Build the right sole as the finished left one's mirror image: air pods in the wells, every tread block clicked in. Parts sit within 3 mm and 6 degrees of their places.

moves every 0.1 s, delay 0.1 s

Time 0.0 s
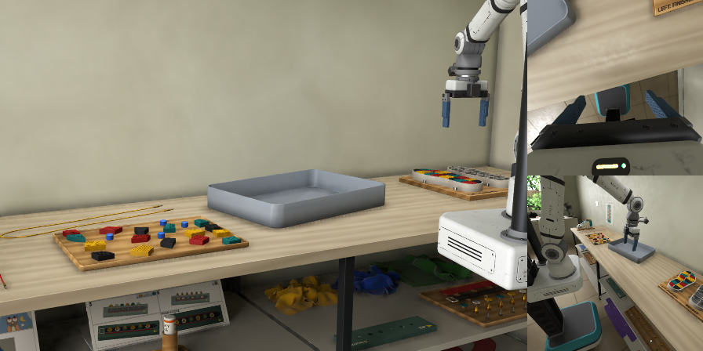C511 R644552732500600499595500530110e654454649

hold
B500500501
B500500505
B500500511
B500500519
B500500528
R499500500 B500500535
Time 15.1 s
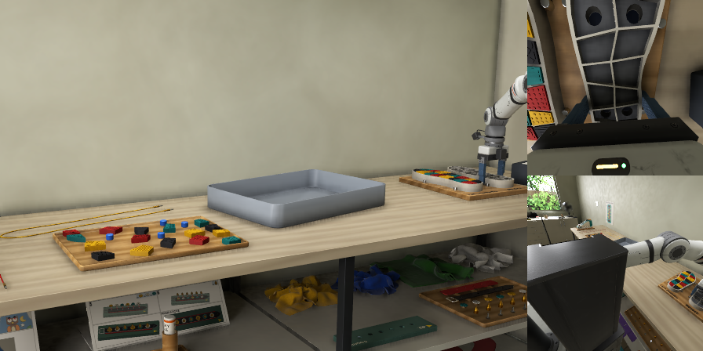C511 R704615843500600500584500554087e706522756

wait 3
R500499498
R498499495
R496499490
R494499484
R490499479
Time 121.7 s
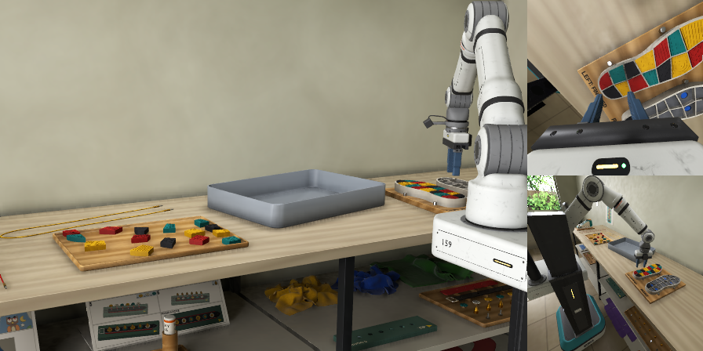C511 R642592756500600500497500600044e632480679

B552500500
B556500500
B560500500
B563500501
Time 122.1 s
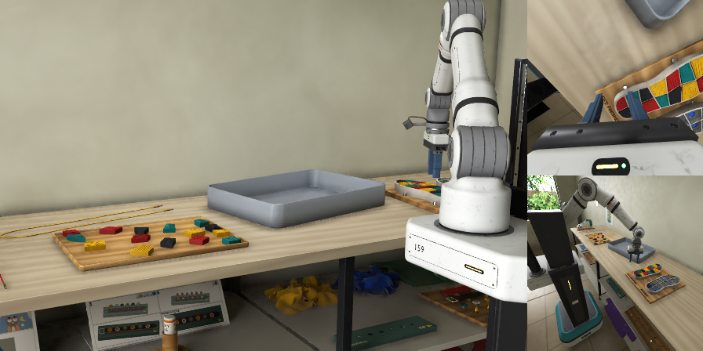C511 R626592747500600500497500600044e617480671

B566500501
B567500501
B568500501
B568500501
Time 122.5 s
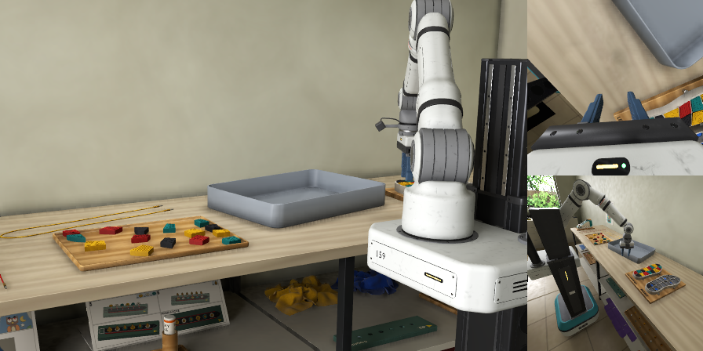C511 R603592734500600500497500600044e594480658

B567500501
B566500501
B564500501
B561500501
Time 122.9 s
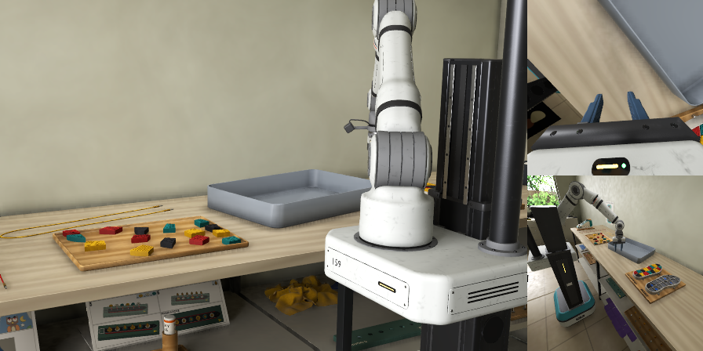C511 R576592719500600500497500600044e564480641

B558500501
B554500501
B549501501
B543501501
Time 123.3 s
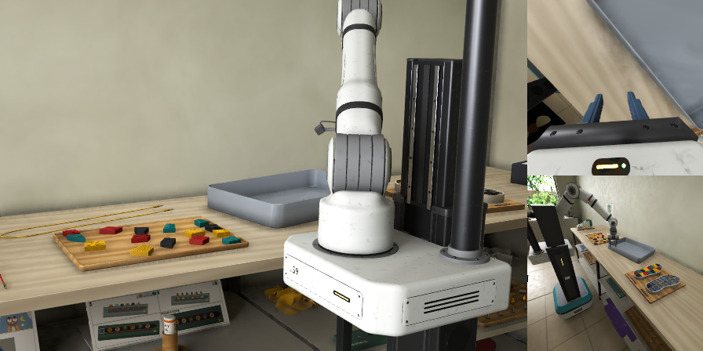C511 R555592707500600501497499600044e545480630

B537501501
B532500501
B525500501
B518500501
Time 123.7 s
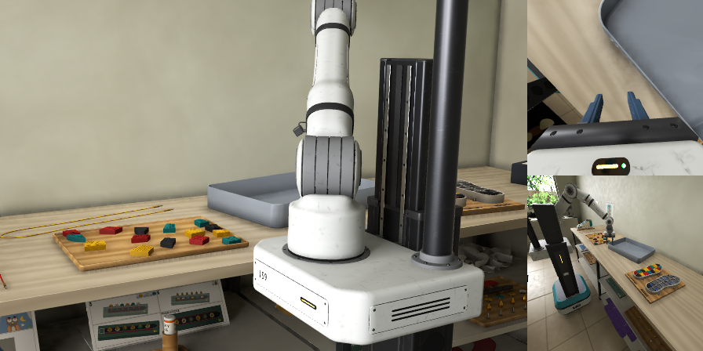C511 R544592701500600501497499600044e535480625

B511500501
hold
hold
hold
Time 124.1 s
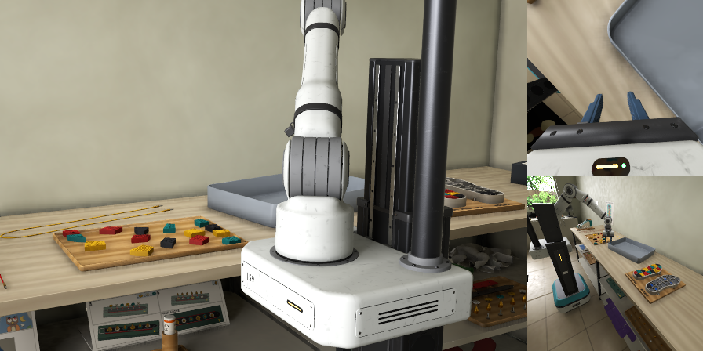C511 R539592698500600501497499600044e531480622

hold
R498500499 B500500500
R490500498
R478500496499501500500
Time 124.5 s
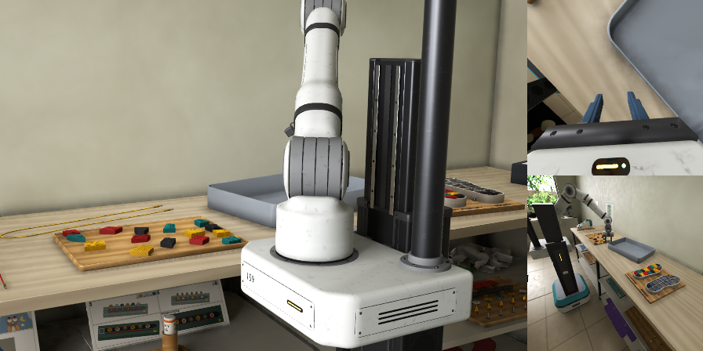C511 R539592698500600500497500600044e531480622

R464499493499503500500
R455500491500505500500
R448500490500507500500
R444500490500508500500
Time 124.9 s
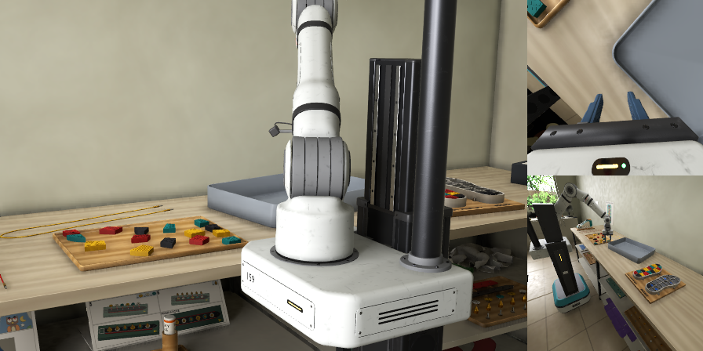C511 R523592696500600500502500600044e522478620

R442500490500509500500
R442499489500510501500
R442500488500510501500
R442500489500509501500
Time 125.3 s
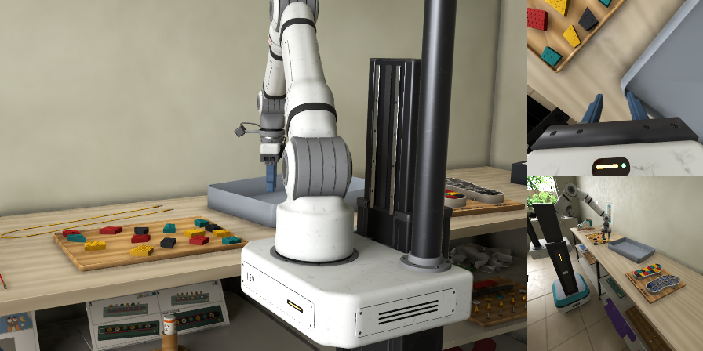C511 R500592692500600500516500599044e510477618

R441500489499509500500
R442500489499509500500
R442500489500509501500
R442500489500509501500
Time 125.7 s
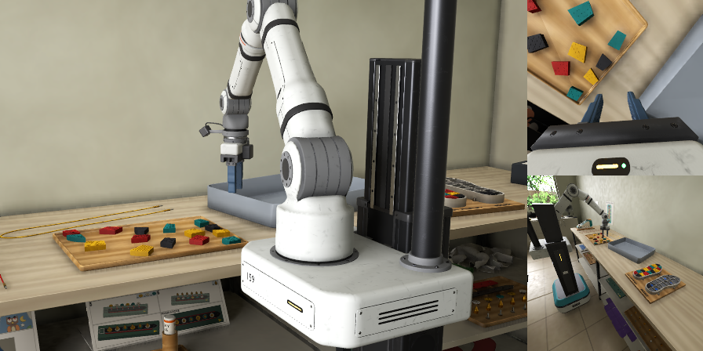C511 R479592688501600500527500596044e502478617

R442500489500510501500
R442500489500510501500
R442499489500509501500
R442499489500509500500
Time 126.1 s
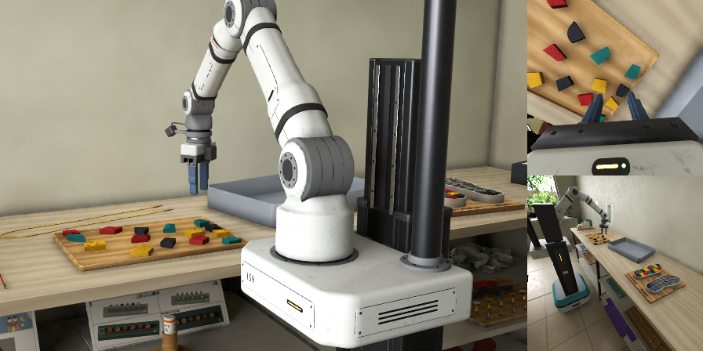C511 R455592684500600500540500592044e490481615

R442500489500509500500
R442500489500509501500
R443500489500509501500
R443500489499509500500
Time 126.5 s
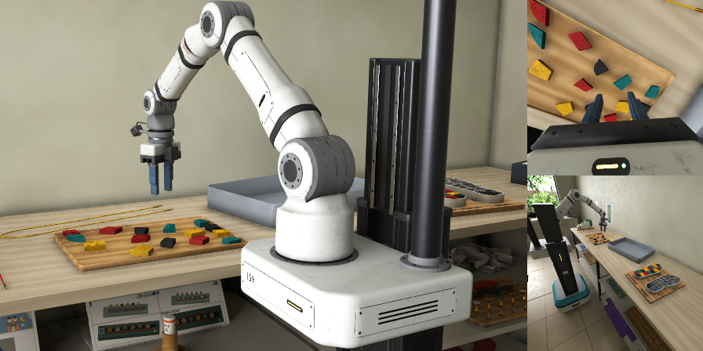C511 R431592680500600500551499586044e478487614

R442500489499509500500
R442500489500510501500
R442502489500510501500
R443504489500509501500
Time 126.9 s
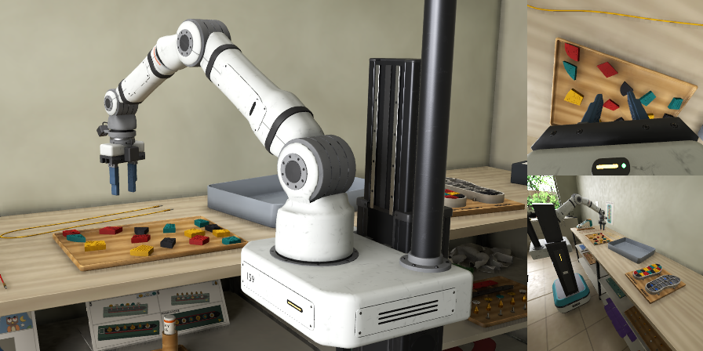C511 R407592675501600500563500578044e465497613

R444511490500509500500
R448517491500509500500
R459525492500509501500
R471528495500509501500
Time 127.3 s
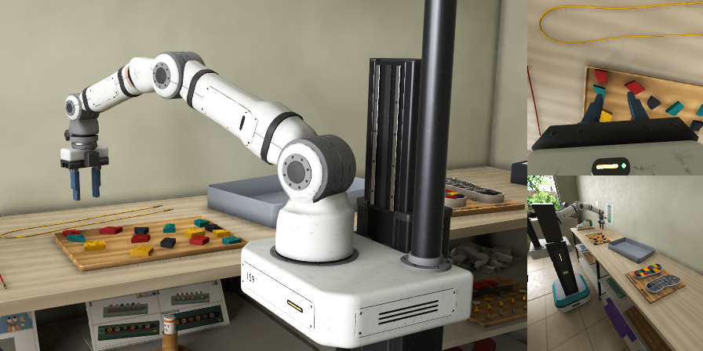C511 R384596672501600500573499569044e452515612

R484524498500507501500
R492520499500505501500
R498513500500503501500
R500508500500502500500
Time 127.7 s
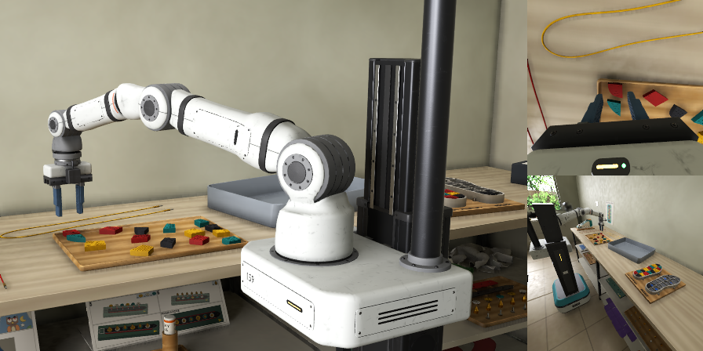C511 R376606670500600500579500561044e447530613

hold
hold
hold
hold
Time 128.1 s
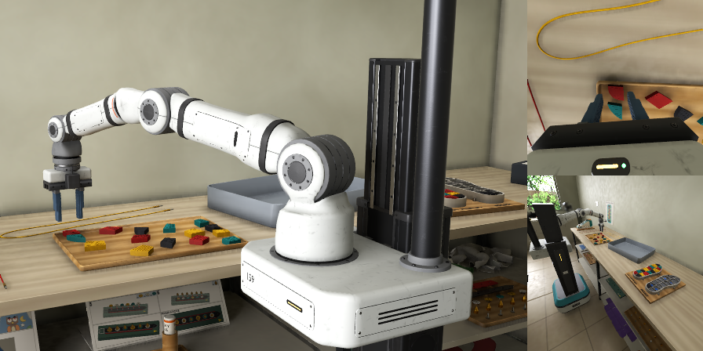C511 R376608670500600500580500559044e446531613

hold
R501508500
R502515500
R502519500
R501517500
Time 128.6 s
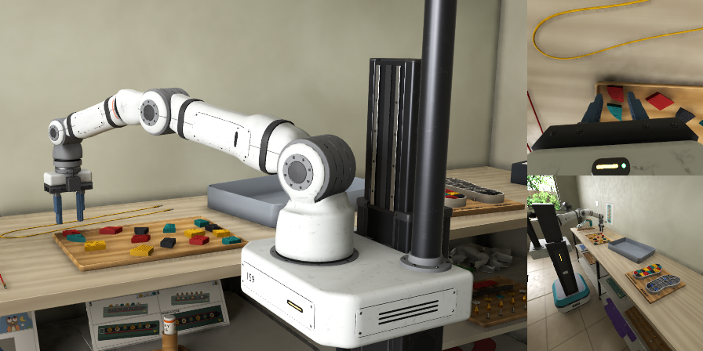C511 R376611670500600500580500560044e446532613

R501512500
R500508500
R500503500
hold
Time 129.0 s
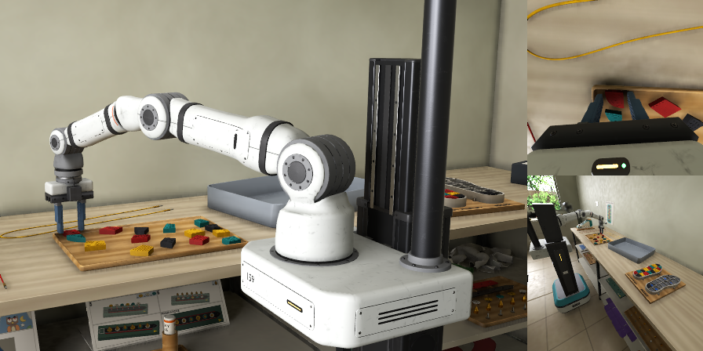C511 R376617670500600500580500560044e446535613

hold
R500500500501500500484
hold
R500499500500500500500
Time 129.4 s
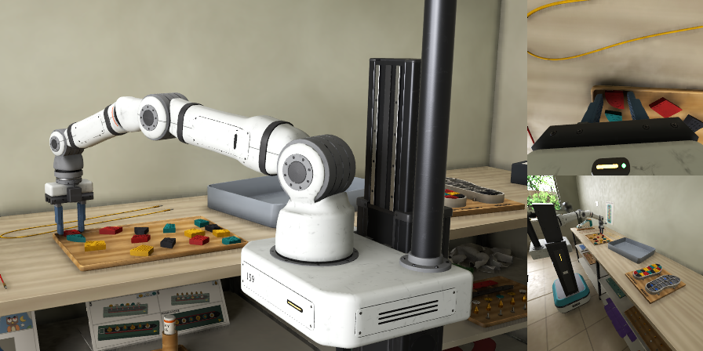C511 R376617670500600500580500560041e446535613

R500499500
hold
hold
R501488500500500500496
R503476500
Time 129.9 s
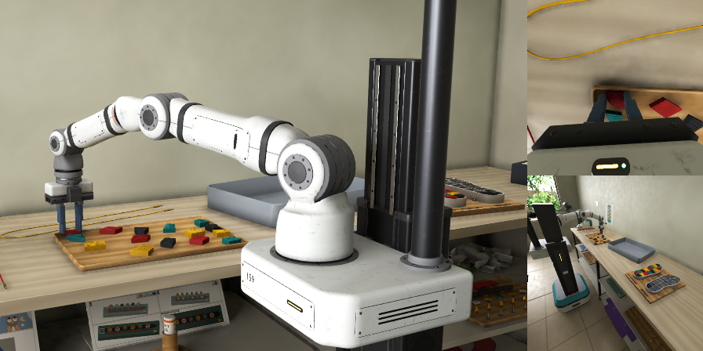C511 R376617670500600500580500560031e446533613

R508461502500497500500
R515456503500493500500
R525456505500490500500
R535463506500488500500
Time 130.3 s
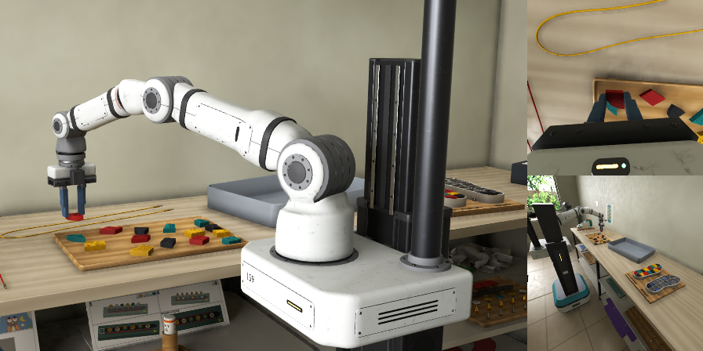C511 R381601671500600500576500564031e451518612

R543475508500487500500
R545486509500488499500
R531494506500492499500
hold
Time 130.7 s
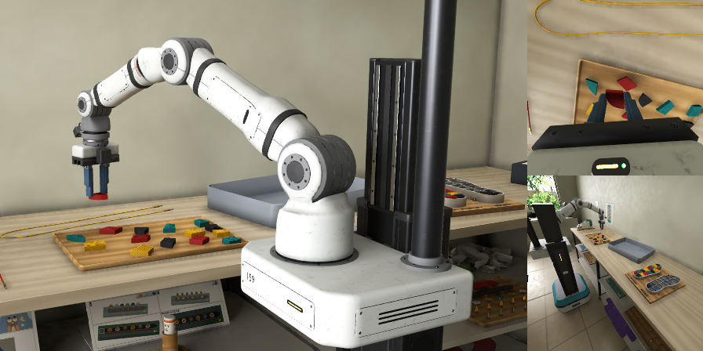C511 R396593673500600500566500576031e459503612

hold
hold
hold
B497500500
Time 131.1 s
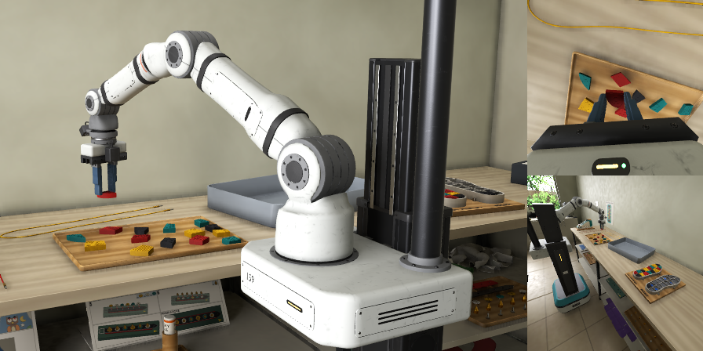C511 R398592674500600500563500577031e461501612

B492500500
B487500500
B482500499
B476500499
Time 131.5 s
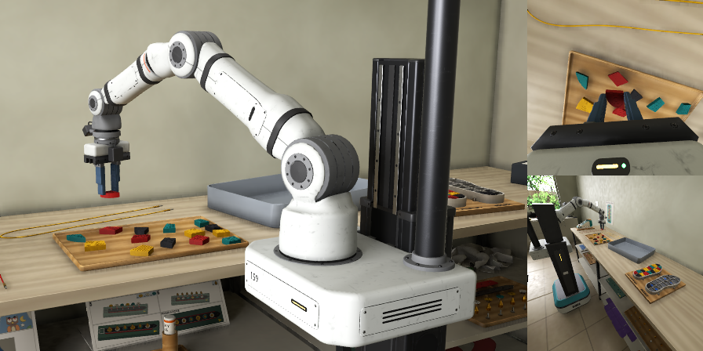C511 R401592675500600500563500577031e463502614

B470500499
B465500499
B461500498
B456500498
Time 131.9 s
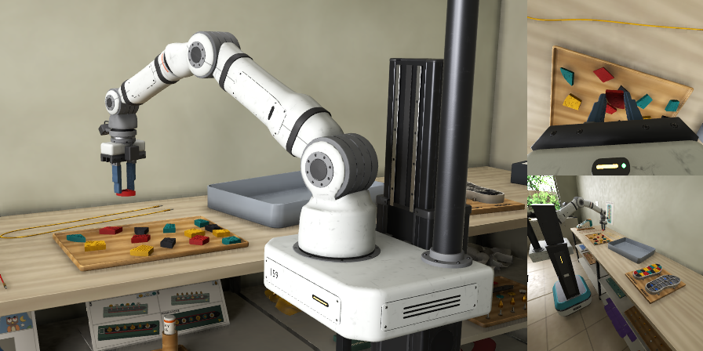C511 R413592682500600500563500577031e477502621

B452500497
B449500497
B446501497
B443501496
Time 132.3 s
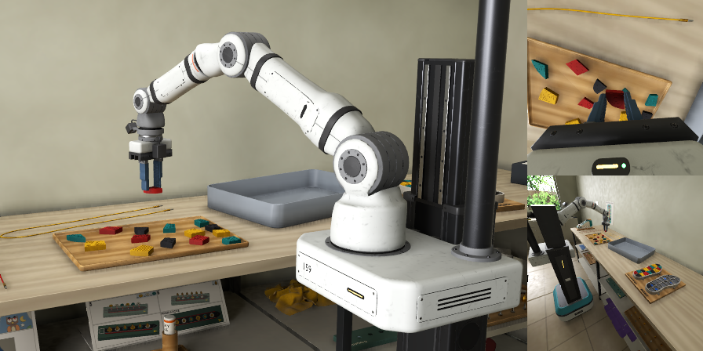C511 R430592692500600500563500577031e495502632

B441501497
B440500497
B439501497
B438501497
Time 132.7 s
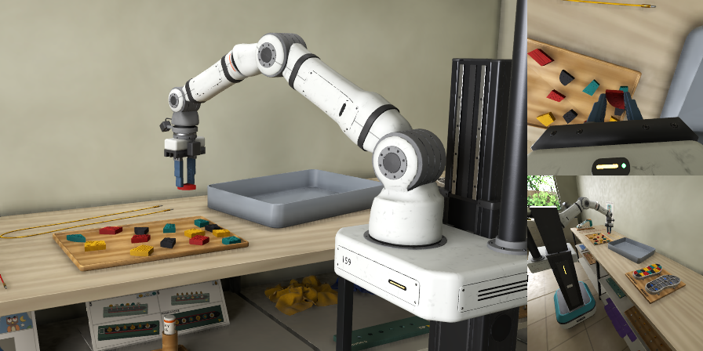C511 R449592703500600500564500577031e511502641

B438500498
B439500498
B441500498
B443501497
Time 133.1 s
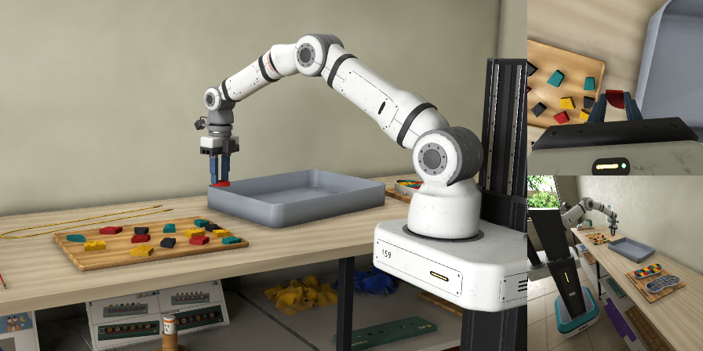C511 R472592716500600500564500577031e534502653

B445501498
B448500499
B451500499
B455500499
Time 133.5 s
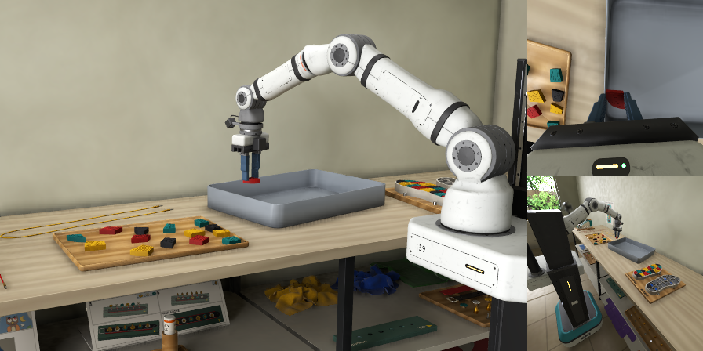C511 R495592729500600500565500576031e558502667

B460500499
B464500499
B469500499
B474500498
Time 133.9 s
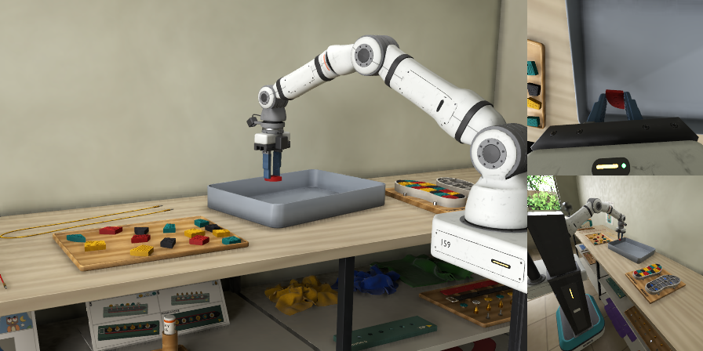C511 R508592736500600500565500576031e569502673

B480500498
B485500498
B491501499
hold
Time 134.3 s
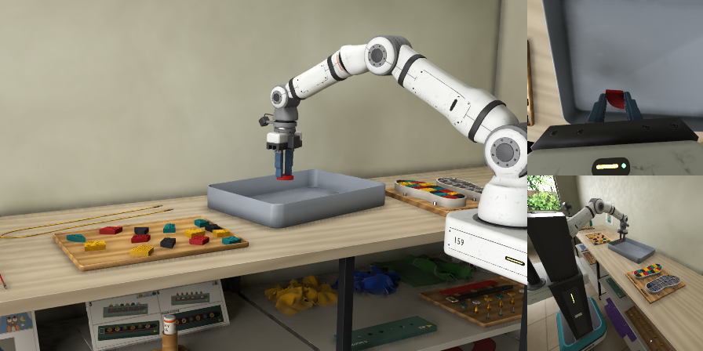C511 R516592740500600500565500576031e578502678

hold
hold
hold
hold
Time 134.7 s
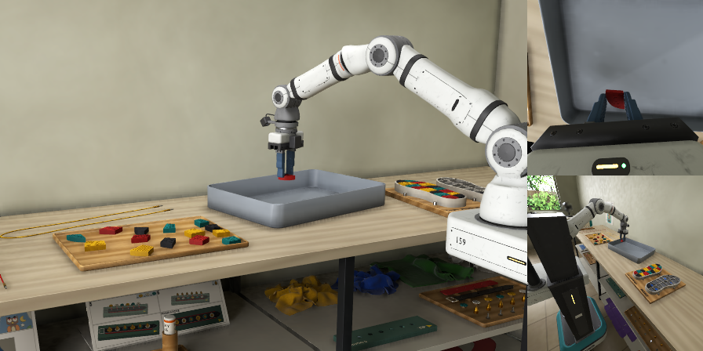C511 R516592740500600500565500576031e578502678

hold
R510500502 B500500500
R523500504500499500500
R537499507500496500500
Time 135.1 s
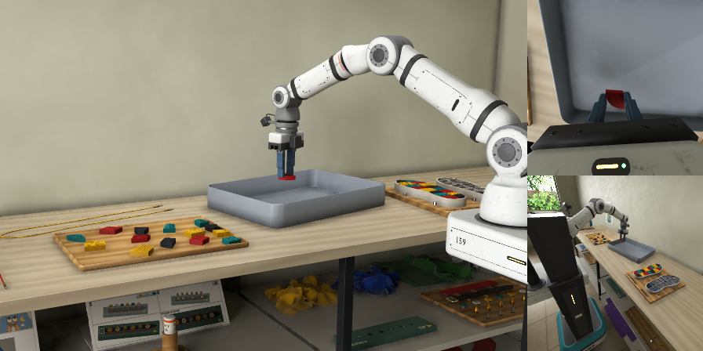C511 R517592741500600500565500576031e578501678

R545499509500494500500
R553499510500491500500
R558499511500489500500
R559499511500488499500
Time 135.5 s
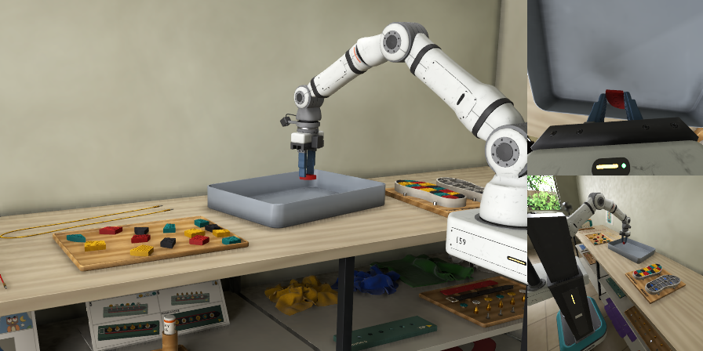C511 R535592744500600500558500581031e588492679

R559500511500488499500
R559501511500488499500
R559500511500488500500
R559499512500488500500
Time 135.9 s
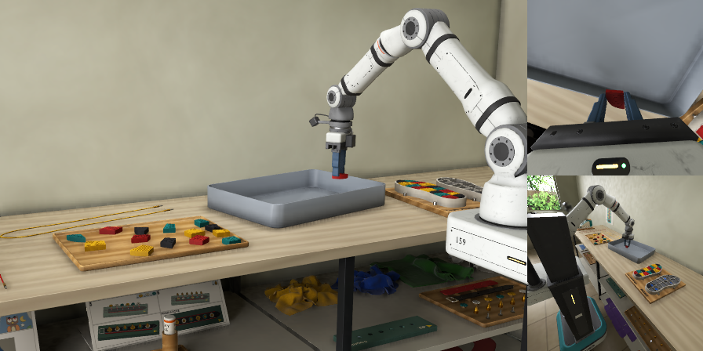C511 R563592748500600500541500591031e603483680

R559499511500488499500
R559500511501488499500
R559500511501488499500
R559500512500488499500
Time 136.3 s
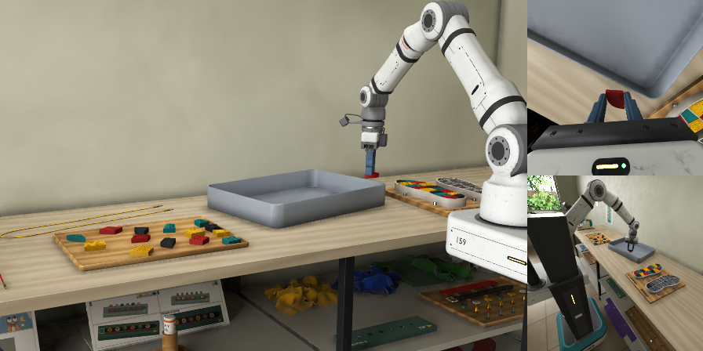C511 R584592752500600500527500596031e613480681

R559500511500488499500
R559500511500489500500
R559499511500489500500
R559499511500488499500
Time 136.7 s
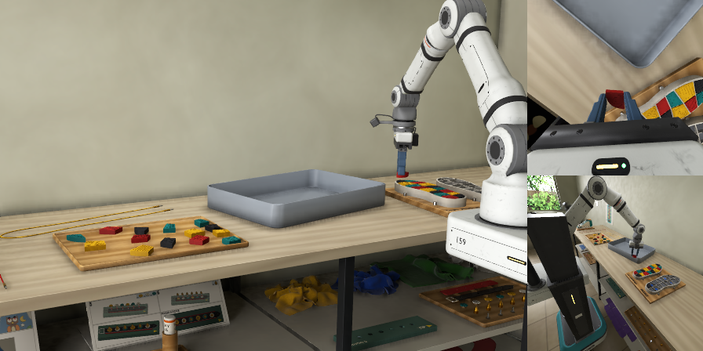C511 R611592757499600500508500600031e627478684

R558500511501488499500
R558500511501488499500
R559500511500488499500
R559500511500488499500
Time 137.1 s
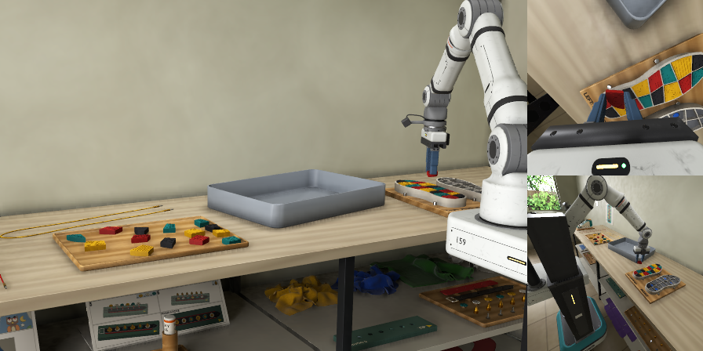C511 R632592761500600500493500600031e636478685

R559500511500488500500
R559500511500488500500
R559501511500488499500
R558506511500488499500
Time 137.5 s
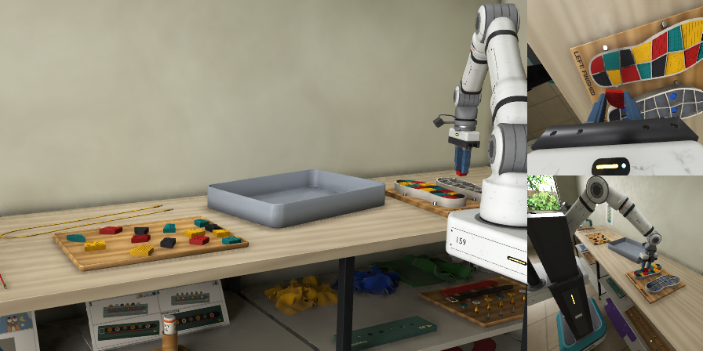C511 R660592765499600500474500596031e651483689

R555510511501488499500
R546516509501488500500
R535520506500489499500
R521520504500491499500
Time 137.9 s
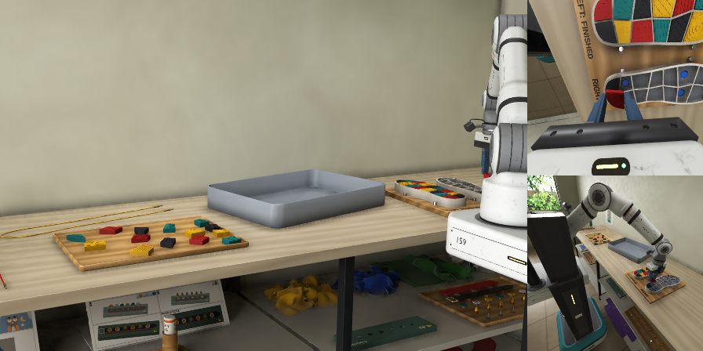C511 R679596769499600500459500591031e659488692

R511518503500493499500
R504513501501496500500
R501508500
hold
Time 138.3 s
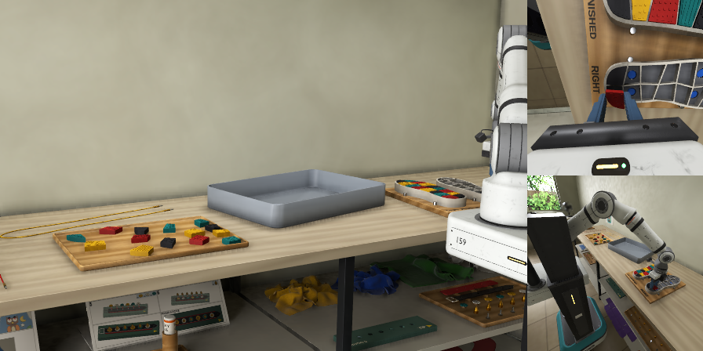C511 R685603770500600500450500587031e663494695

hold
hold
hold
R500503499
R500506499499500500500
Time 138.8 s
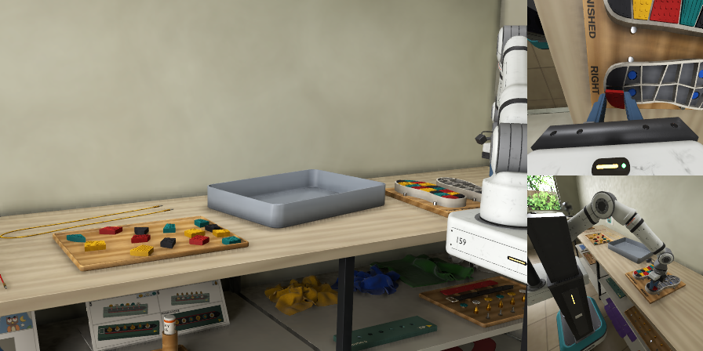C511 R685604770500600500450500587032e663494695

R500507500499500500505
R499506501
R499507500
R500509499
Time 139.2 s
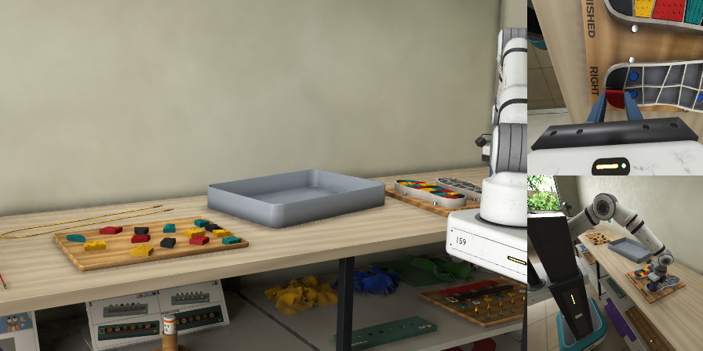C511 R685607770500600500450500587032e663496696

hold
R500503500
hold
hold
R500499500500500500510
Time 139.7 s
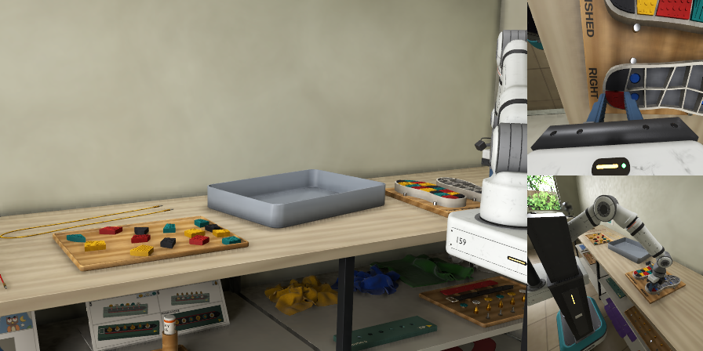C511 R685609770500600500450500587032e663497697

R500499500500500500507
hold
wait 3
R500498500
R502495501
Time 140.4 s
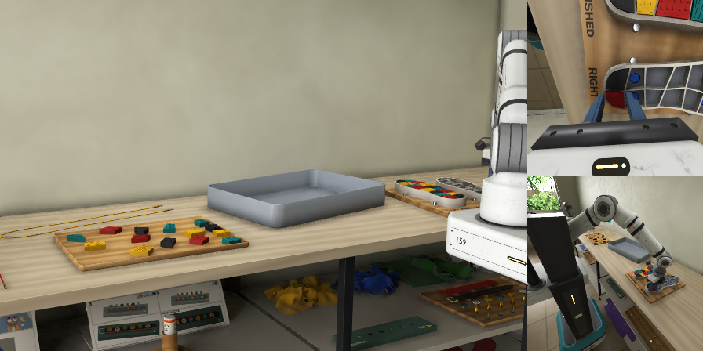C511 R685609770500600500450500587039e663497697

R502494502
hold
R500500500
hold
